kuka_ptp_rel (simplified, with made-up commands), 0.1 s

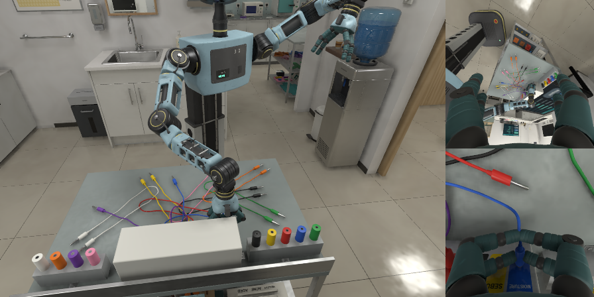R joints 45 38 -43 63 51 -83 -50, 559 -357 44, 6 -3 -100, 47 88 0, 0, tips 19 -4 106, 19 5 106, -19 11 107, -19 -11 107. L joints 147 51 -124 86 -37 93 31, 449 229 486, -1 -41 -91, 100 -3 0, 112, tips 19 66 131, 19 -66 131, -19 -66 131, -19 66 131. Torso joints 806. Base. Camera 991 -684 734, -66 49 -57, 60 80 -1

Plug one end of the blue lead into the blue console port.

R: PTP_REL {A1 0.14, A2 -0.07, A3 0.01, A4 -0.22, A5 -0.03, A6 0.00, A7 -0.13}
L: PTP_REL {A1 0.06, A2 0.09, A3 -0.01, A4 0.09, A5 -0.02, A6 0.01, A7 0.02}
